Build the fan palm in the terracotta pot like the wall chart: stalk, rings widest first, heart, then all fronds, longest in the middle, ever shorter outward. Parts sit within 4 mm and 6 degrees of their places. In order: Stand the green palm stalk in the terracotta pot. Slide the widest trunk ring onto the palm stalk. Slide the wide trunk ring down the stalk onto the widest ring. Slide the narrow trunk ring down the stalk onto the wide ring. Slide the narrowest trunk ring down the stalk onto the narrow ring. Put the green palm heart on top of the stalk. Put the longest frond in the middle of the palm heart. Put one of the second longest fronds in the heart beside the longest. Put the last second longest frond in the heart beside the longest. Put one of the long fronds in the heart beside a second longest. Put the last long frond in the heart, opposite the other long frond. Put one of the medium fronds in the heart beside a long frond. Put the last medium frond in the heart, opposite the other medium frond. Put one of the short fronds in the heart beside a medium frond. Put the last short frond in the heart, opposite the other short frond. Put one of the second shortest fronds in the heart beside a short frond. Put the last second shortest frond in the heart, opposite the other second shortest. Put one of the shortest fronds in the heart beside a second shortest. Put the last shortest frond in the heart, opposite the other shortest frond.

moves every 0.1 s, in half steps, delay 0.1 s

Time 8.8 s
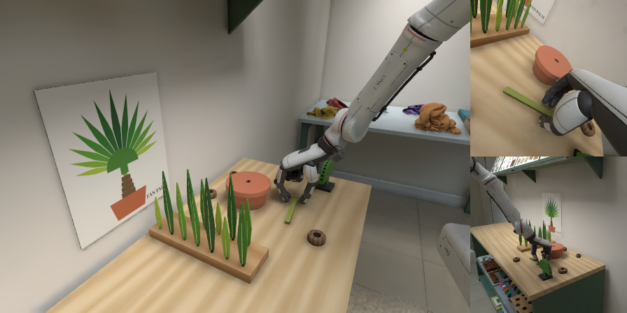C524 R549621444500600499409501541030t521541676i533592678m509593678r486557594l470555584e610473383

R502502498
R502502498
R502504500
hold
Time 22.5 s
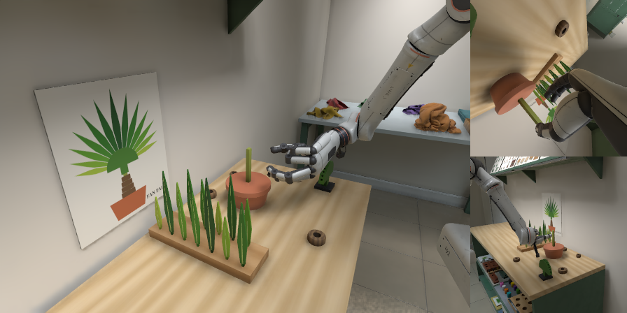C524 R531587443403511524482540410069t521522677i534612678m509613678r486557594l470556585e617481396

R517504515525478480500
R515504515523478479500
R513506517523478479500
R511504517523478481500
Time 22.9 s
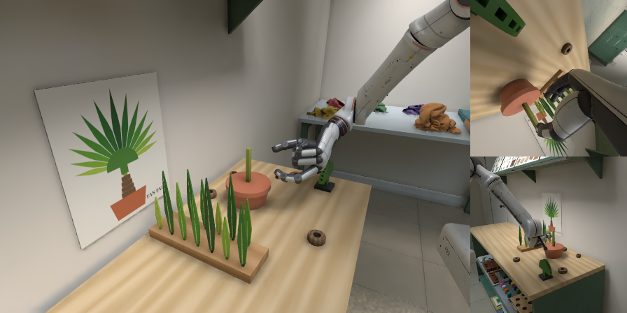C524 R534588445403519512501555416069t521521677i534612678m509613678r486557594l470556585e617480394

R511504519523478481500
R511506519523478481500
R509508519523478481500
R509508519523478481500
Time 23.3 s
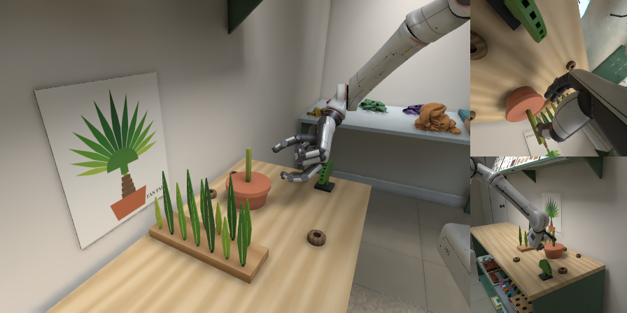C524 R537591449405532500523567429069t521521677i534612678m509613678r486557594l470556585e615480394

R507506520523478481500
R507506520523476481500
R507506522523476481500
R507508522523478481500
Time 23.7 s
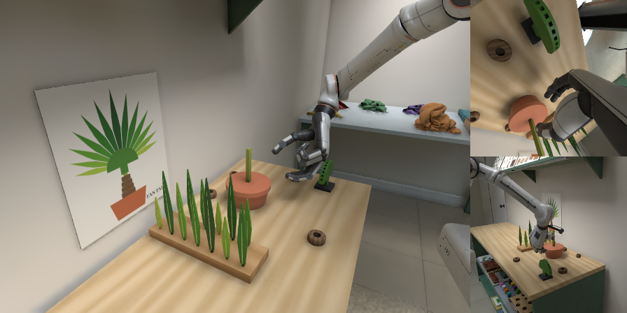C524 R540594454413548489547573450069t521521677i534612678m509613678r486557594l470556585e612480393

R507508522523478481500
R507508522521478481500
R507508522521476479500
R507510522523476479500
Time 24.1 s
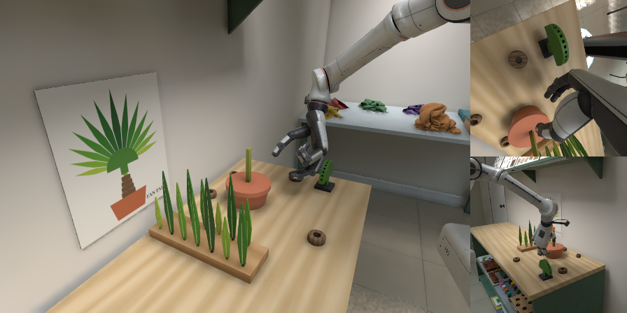C524 R542596459423562483564572472069t521521677i534612678m509613678r486557594l470556585e609481393

R507510522523476481500
R509510523521478481500
R509510523521476479500
R509510523519476479500
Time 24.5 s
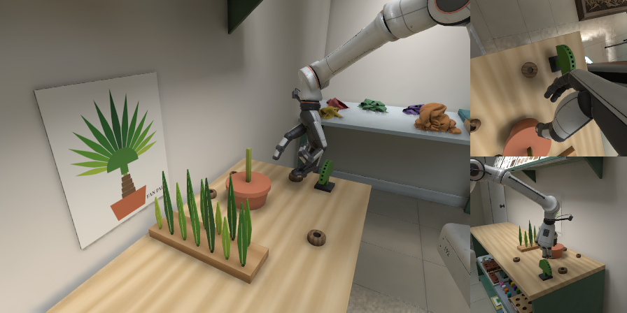C524 R544599463435573481575565494069t521521677i534612678m509613678r486557594l470556585e605482392

R509512523519476479500
R511514521519476479500
R511514521519476479500
R513512523519476479500
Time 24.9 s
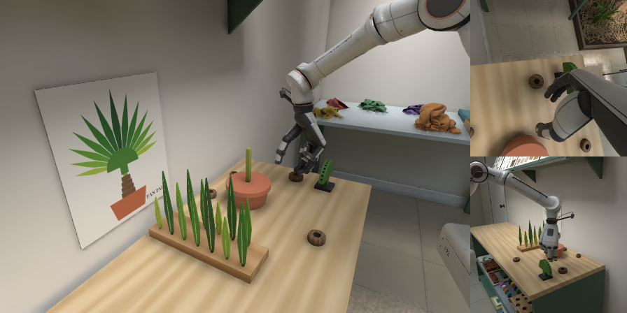C524 R548603469451585481584552518069t521521677i534612678m509613678r486557594l470556585e601485392

R513514523519476477500
R513516523519476477500
R515518523517476479500
R515518523517474477500
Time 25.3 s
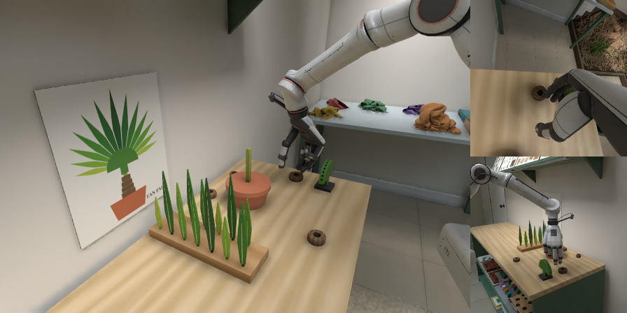C524 R552607476471595486585532542069t521521677i534612678m509613678r486557594l470556585e597487392

R515518523517474477500
R515520523517474479500
R515518521515476479500
R513518517513480481500
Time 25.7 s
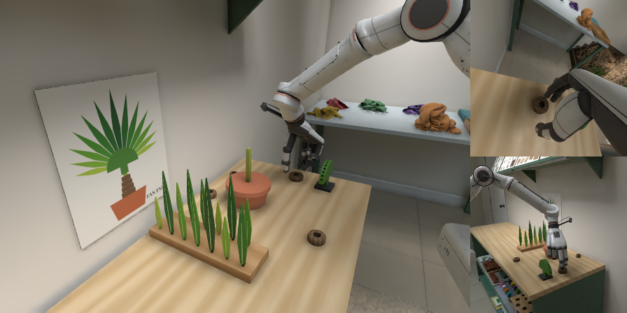C524 R556611483488599494578513561069t521521677i534612678m509613678r486557594l470556585e594489393

R509512511509486487500
R506508506505490492500
hold
hold
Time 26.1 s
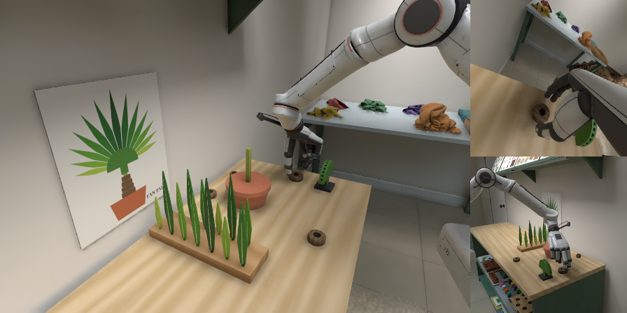C524 R558614487499600499570501571069t521521677i534612678m509613678r486557594l470556585e592491393

R502498498502500500500
hold
hold
R504512496t501507500i500495500m500495500
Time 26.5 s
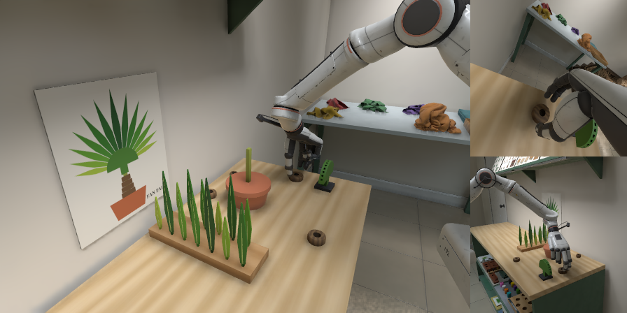C524 R559615487500600500570500571069t521521677i534612678m509613678r486557594l470556585e592491393

R504526496t501512500i500490500m500489500
R502530498t500507500i500488500m500487500
R502522498t500504500i500495500m500494500
R502510498t500500499m500500499
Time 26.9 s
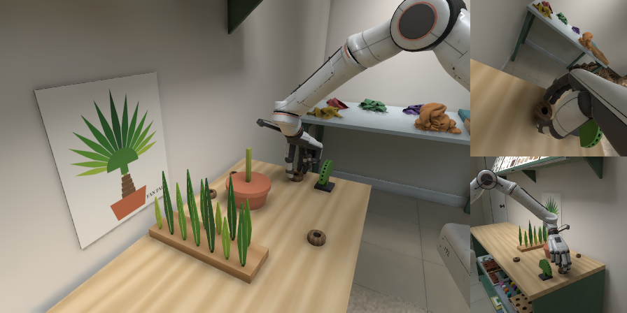C524 R559619487500600500570500571051t522531677i534603678m509603678r486557594l470556585e591494394

Rt500507499i500499500m500499499r500500499l500500498
R502498498t501512498i499495499m500496499r500500496l500500496
Rt501515497i499493498m500493498l501500496
Rr500500496l501501496
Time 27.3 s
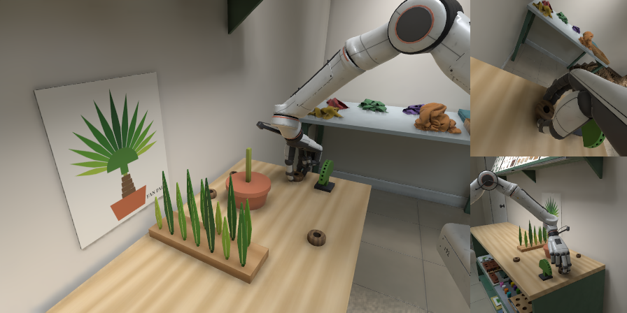C524 R559621486500600500570500571050t521531676i534602678m509602678r486557593l470556584e590494395

Rt501514497i499492498m500492498r500500496l501501496
Rr499500496
Ri499492499r499501496l500501497
Rr500501496l500501497
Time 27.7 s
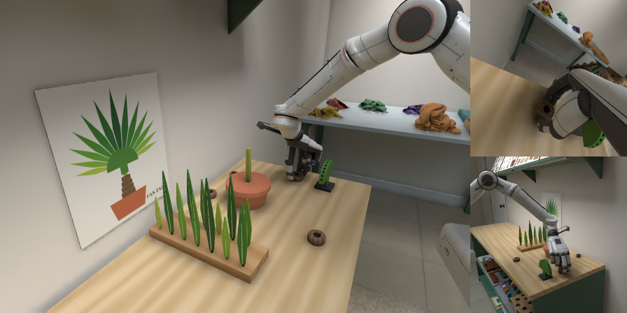C524 R559621486500600500570500571047t522532676i534601678m509601678r486557586l470557578e590494395

hold
Rr500501497l500501497
hold
R500494498r499502498l500501498
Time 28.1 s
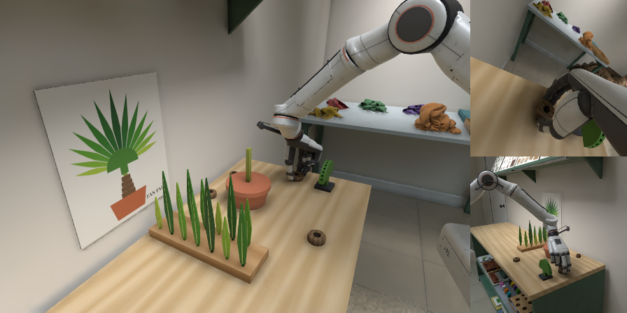C524 R559621486500600500570500571047t522532676i534601678m509601678r486558583l470558575e590494395

R498476496
R492454493
R475434482500496500500r500502498
R456422471500494498500
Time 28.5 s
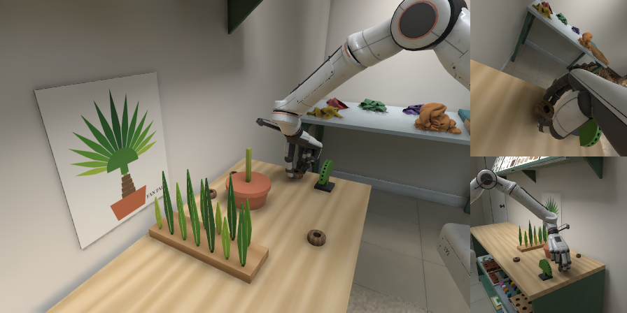C524 R558616486500600500570500571047t522532676i534601678m509601678r486559581l469559573e591492393

R445416461500492498500
R441416460500492500500
R441420458498492500500
R439422456498492500500
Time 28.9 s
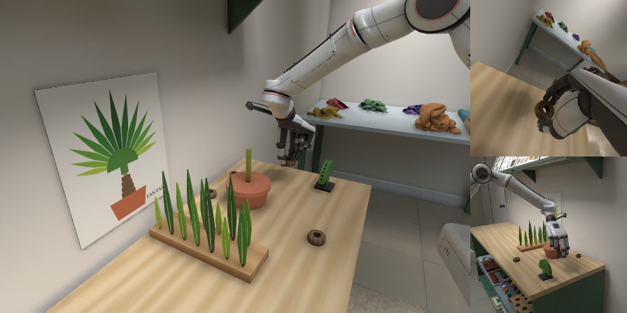C524 R547599479500600501566499575047t522532676i534601678m509601678r486561579l469559572e591485385

R439422454500490500500
R439424454500490502500
R437426450498490502500
R437430448498490502500
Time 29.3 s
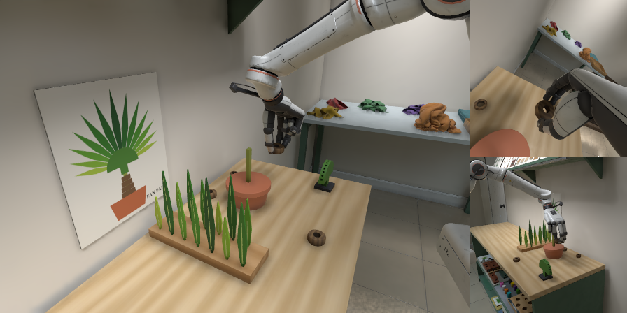C524 R534583469500600501561499580047t522532676i534601678m509601678r486561579l469559572e590480376

R432438444498490502500
R430448440498488502500
R434468444498488500500
R445488451498490498500
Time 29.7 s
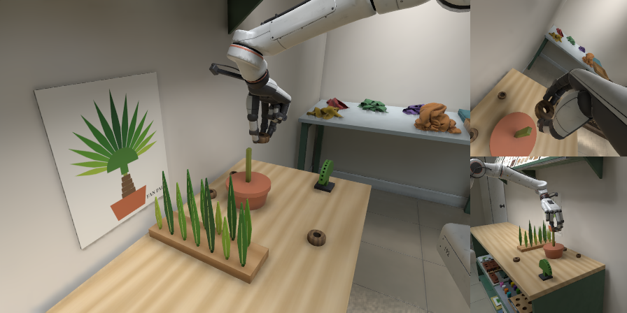C524 R519569456499600501554500584047t522532676i534601678m509601678r486561579l469559572e588477370

R466508468
R485520485498496500500
R500514496498498502500
R502504498
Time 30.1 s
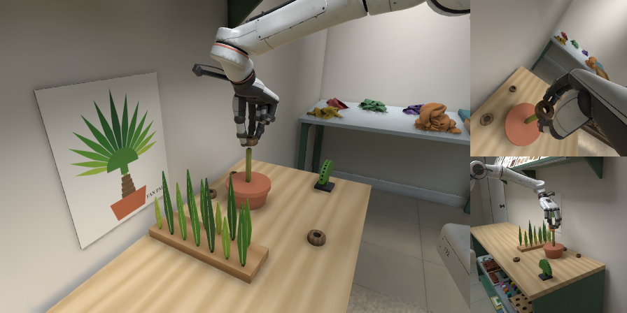C524 R511569449501600500550499587047t522532676i534601678m509601678r486561579l469559572e584479368

R502498500
hold
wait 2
R504502498
R504506496
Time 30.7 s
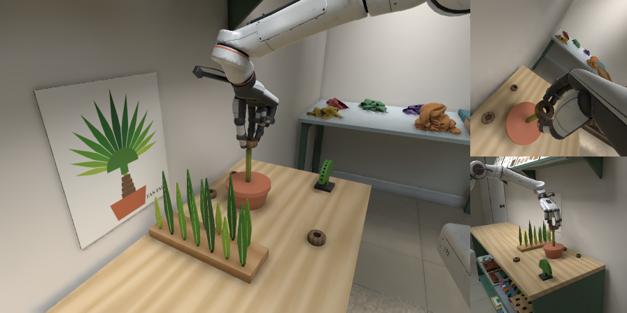C524 R510571449500600500549501587047t522532676i534601678m509601678r486561579l469559572e585479368

R504508496
R502508498
R502508498
R502508498
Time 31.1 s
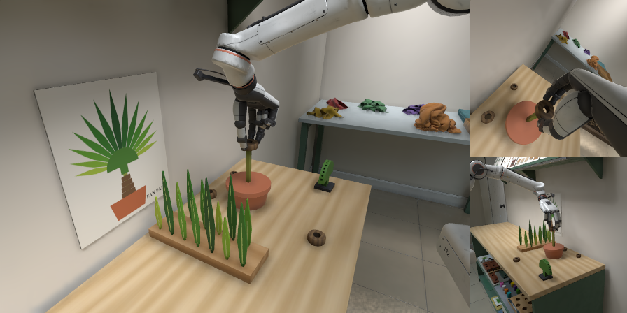C524 R511572448500600500549501587047t522532676i534601678m509601678r486561579l469559572e584479368

R502508500
R502508500
R502508498
R502508498
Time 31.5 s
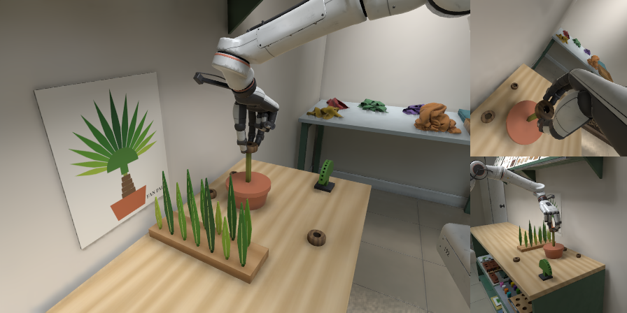C524 R511575449500600500549501587047t522532676i534601678m509601678r486561579l469559572e584480368

R500506498
hold
hold
hold
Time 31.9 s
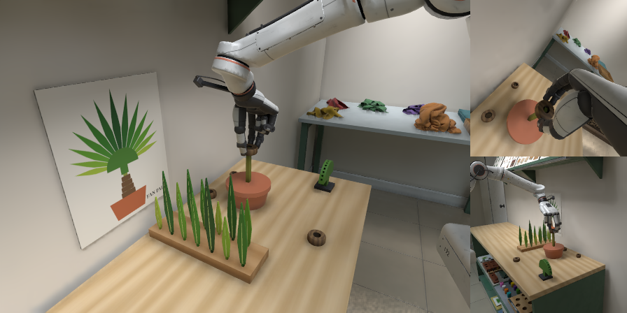C524 R511577448500600500549501587047t522532676i534601678m509601678r486561579l469559572e584480368

hold
R502500500
R502516500
R504536500500500498500
R502550498
R502554498
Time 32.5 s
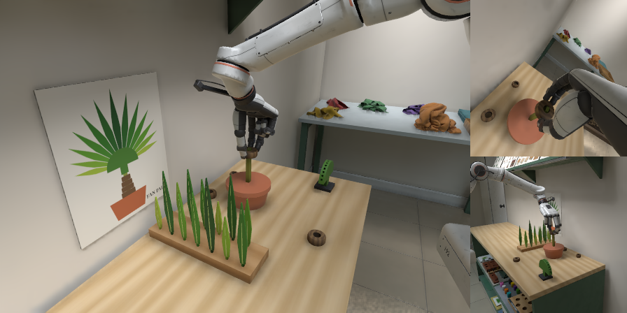C524 R511581448500600499549500587047t522532676i534601678m509601678r486561579l469559572e582481369

R502556498
R504556498502500500500
R502554498
R500544500
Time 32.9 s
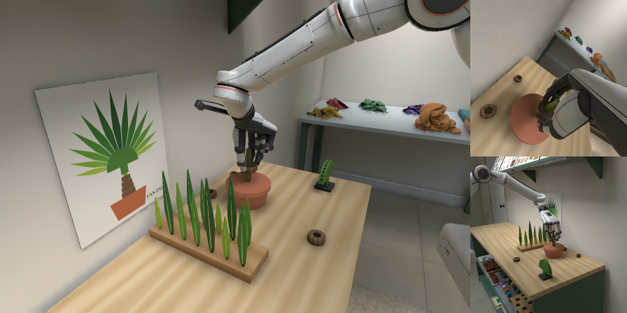C524 R511593448501600500550500587047t522532676i534601678m509601678r486561579l469559572e579485370

R502534500
R502522500
R504512498
hold
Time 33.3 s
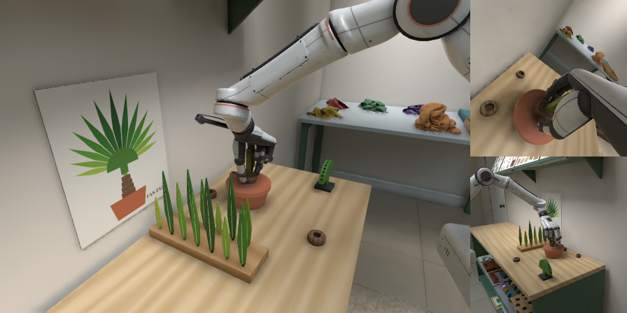C524 R511602448501600500549499587047t522532676i534601678m509601678r486561579l469559572e577488372

hold
hold
Rt501511499i499494499m500495499
Rt500504500i500498500m500498500
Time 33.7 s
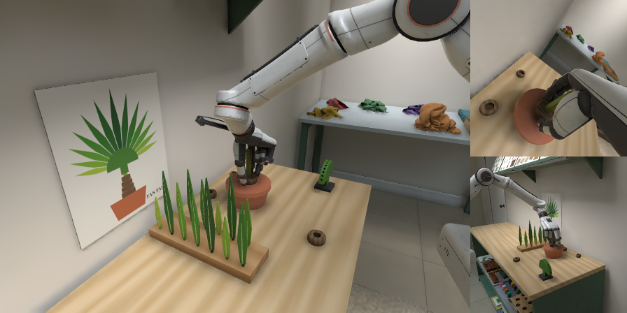C524 R511602448501600500549499587047t522532676i534601678m509601678r486561579l469559572e576488372

Rt500499500i500501500m500501500
Ri500501500m500501500
Rt500498500i500502500m500502500
Rt500498500i500503500m500502500
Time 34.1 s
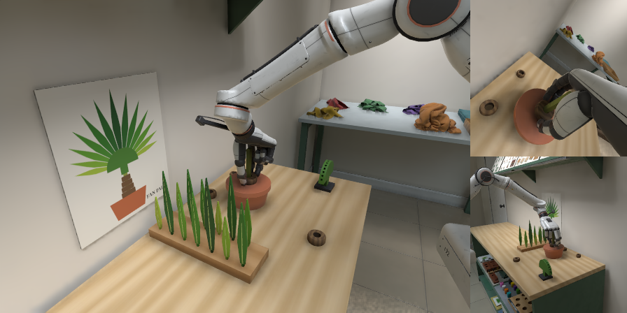C524 R511602448501600500549499587051t521530677i534603678m509602678r486561579l469559572e577488372

Rt500495500i500505500m500505500r500499502l500499502
Rt500496500l500499504
Rr500497508l500498504
Rr500498506l501498508
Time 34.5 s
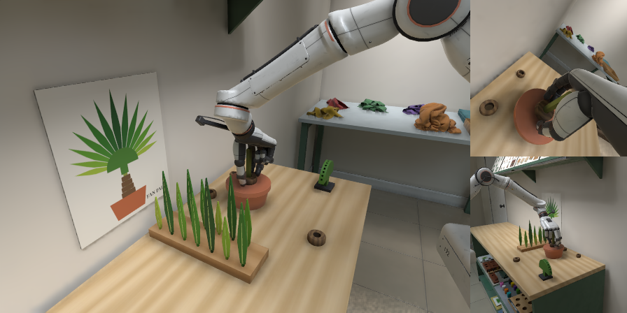C524 R511602448501600500549499587060t521526677i534608678m509607678r486560582l469558575e577488372

R502494500t500498500i500501500m500502500
R502474500i500502500r500500503l500500504
R502450498t500498500r500500503l501500503
R502428498r500500503
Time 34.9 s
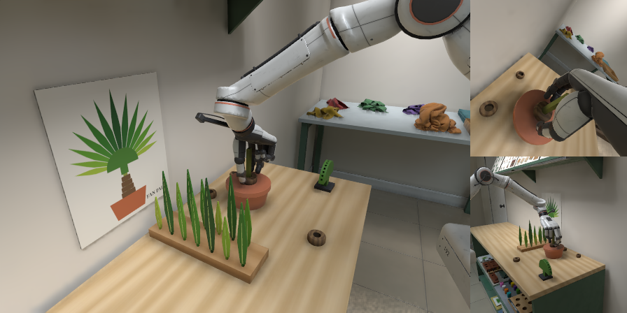C524 R511600448501600500549499587063t521524677i534609678m509609678r486558588l469556582e577487371

R500418498r500500503
R500414500r500500503l500499501
R502418500
R504430498r500499502
